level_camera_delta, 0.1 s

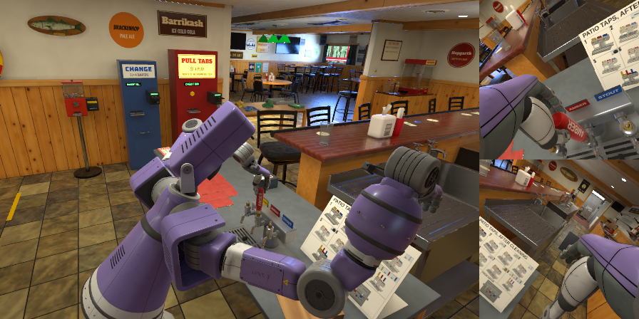R 427 359 567, 15 97 17, 79 -22 58, 96, tips 15 -12 123, 21 106 124, 4 106 125, -12 107 122. L 117 573 1058, -1 100 -1, -76 -1 -64, 22, tips 14 -27 124, 23 -64 125, 6 -63 125, -10 -41 57. Base. Camera 881, 2 38 93, 100 -4 0

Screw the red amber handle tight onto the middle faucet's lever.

R500500499 L501500498500559500485t503476492i499511496m500512495r500500499 B500500500
